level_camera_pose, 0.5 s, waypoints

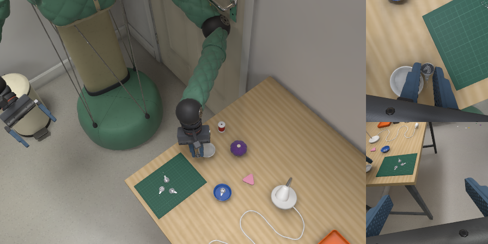R -571 1091 656, 67 51 -54, -64 3 -77, 110. L -52 1282 649, 8 96 -25, -100 9 1, 19. Camera 1347, -7 85 52, 100 8 0
R357773414567551446436503423110 L487820412508596475400509501019

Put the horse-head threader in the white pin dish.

R357773414567551446436502423110 L495827420499600500400499502018
